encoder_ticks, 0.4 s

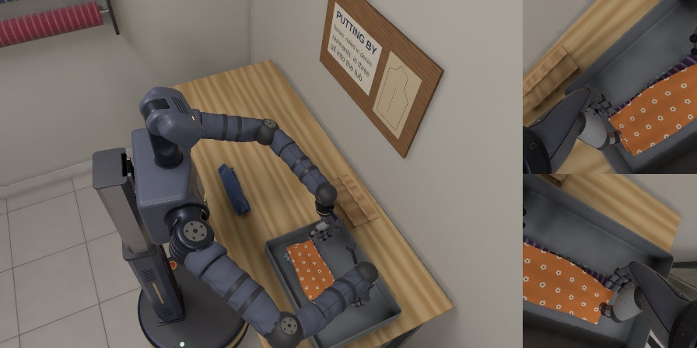R joints 71 58 -85 84 84 -74 26, 511 -344 78, -56 7 -82, 83 5 -56, 31, tips 15 24 124, 21 69 125, 4 70 126, -13 70 122, -27 71 109. L joints 75 -2 -91 66 75 -79 76, 497 -124 82, -55 -13 -82, -82 -5 56, 35, tips 16 -20 124, 21 -69 125, 4 -72 125, -13 -70 122, -27 -71 109. Torso joints 701. Base. Camera 112 -787 1414, 16 59 -79, 97 -24 1
2861,2704,1083,2999,3009,1206,2340,31,15,24,124,21,69,125,4,70,126,-13,70,122,-27,71,109,2904,2022,1015,2798,2904,1152,2913,35,16,-20,124,21,-69,125,4,-72,125,-13,-70,122,-27,-71,109,701,0,0,2048

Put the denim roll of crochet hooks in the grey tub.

2872,2675,1089,2955,3014,1192,2323,31,15,24,124,21,69,125,4,69,126,-13,70,122,-27,72,109,2911,2010,1026,2748,2912,1149,2873,31,15,-24,124,21,-69,126,4,-70,125,-13,-70,122,-27,-71,109,701,0,0,2048
